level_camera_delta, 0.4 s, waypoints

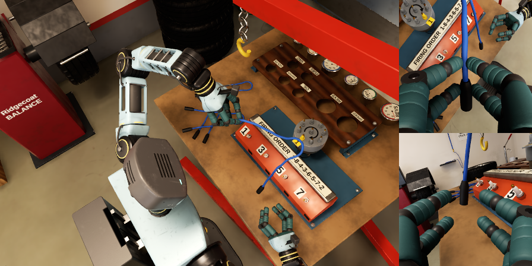R 111 1092 311, -28 -11 95, 91 28 30, 30, tips 18 -23 131, 19 23 131, -19 23 131, -19 -23 131. L -2 783 498, 46 87 -19, -36 -2 -93, 2, tips 18 8 131, 19 -11 132, -19 -12 131, -19 13 131. Base. Camera 1215, -11 86 50, 99 12 0

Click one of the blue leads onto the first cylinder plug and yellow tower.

R487493500503491503499i500500500m500500500r500500500 L491499502503501503498t500465474i500547455m500546459r500455461 B500500500
